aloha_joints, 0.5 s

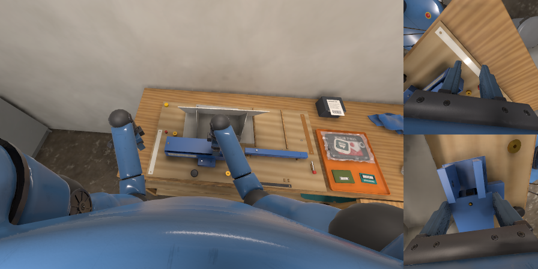R joints -26 9 92 0 -101 -64, 448 -35 915, 0 0 -100, -100 0 0, 80. L joints 20 0 110 0 -110 -71, 408 335 957, 0 0 -100, 77 63 0, 36. Torso joints 805. Base. Camera 94 6 1712, 46 4 -89, 9 -100 0
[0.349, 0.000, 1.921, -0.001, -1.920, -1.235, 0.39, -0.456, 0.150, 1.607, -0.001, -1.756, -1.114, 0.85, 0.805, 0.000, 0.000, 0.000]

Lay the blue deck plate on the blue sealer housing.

[0.349, -0.001, 1.922, -0.001, -1.920, -1.236, 0.39, -0.452, 0.147, 1.535, 0.007, -1.680, -1.112, 0.74, 0.805, 0.000, 0.000, 0.000]
